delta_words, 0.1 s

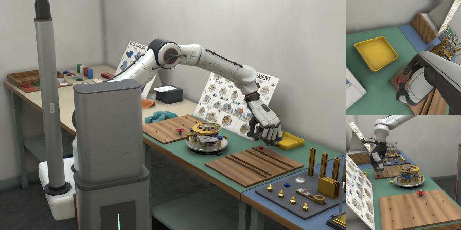R 373 836 1982, -17 98 8, 81 18 -56, 17, tips 24 41 155, 24 95 158, 9 62 105, -14 57 93, -31 56 84. Base. Camera 872, 0 34 94, 100 0 0

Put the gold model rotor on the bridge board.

R left 13 up 38 away 2 tipnear 1 ccw 4 close 1t500500500i500498499m500500500r500500500l500500500 B500500500
